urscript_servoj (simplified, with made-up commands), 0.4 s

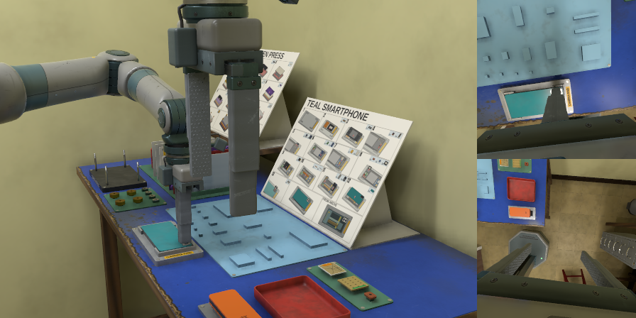R joints -11 123 35 127 -52 85 -131, 389 -349 1118, 0 0 -100, 0 -100 0, 128. L joints 94 43 -103 126 86 -80 87, 481 183 837, 0 0 -100, 7 -100 0, 0. Torso joints 628. Base. Camera 219 -871 1285, 33 91 -25, 94 -35 -2
right: servoj([-0.1926, 2.1546, 0.6029, 2.2170, -0.9037, 1.4879, -2.2868])
right: rq_move(0)
left: servoj([1.6370, 0.7503, -1.7994, 2.1977, 1.5002, -1.3922, 1.5219])
left: rq_move(255)
set_torso([0.628])
set_base([0.000, 0.000, 0.0000])

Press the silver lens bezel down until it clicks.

right: servoj([-0.1966, 2.1572, 0.6034, 2.2136, -0.9037, 1.4866, -2.2887])
left: servoj([1.6189, 0.7483, -1.8068, 2.1899, 1.4797, -1.3832, 1.5197])
set_base([0.000, 0.000, 0.0002])
